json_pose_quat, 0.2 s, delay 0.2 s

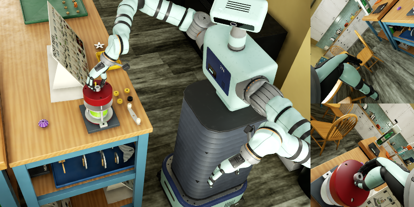R 587 -132 185, 0 0 -100, 100 7 0, 16, tips 13 26 104, 20 55 105, 5 53 104. L 356 448 248, 0 0 -100, -100 0 0, 81, tips 13 10 103, 18 -89 104, 3 -90 105. Base. Camera 854 865 1188, -33 -60 -73, -91 40 8
{"right": {"position": [0.587, -0.132, 0.185], "rotation": [0.000, 0.683, 0.731, -0.001], "gripper": 0.016, "thumb": [0.013, 0.026, 0.104], "index": [0.020, 0.055, 0.105], "middle": [0.005, 0.053, 0.104]}, "left": {"position": [0.356, 0.448, 0.248], "rotation": [0.001, 0.707, -0.707, 0.000], "gripper": 0.081, "thumb": [0.013, 0.010, 0.103], "index": [0.018, -0.089, 0.104], "middle": [0.003, -0.090, 0.105]}, "base": [0.000, 0.000, 0.000]}

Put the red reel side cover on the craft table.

{"right": {"position": [0.584, -0.138, 0.249], "gripper": 0.001, "thumb": [0.015, 0.044, 0.097], "index": [0.019, 0.045, 0.102], "middle": [0.005, 0.047, 0.101]}, "left": {"position": [0.356, 0.449, 0.248]}}
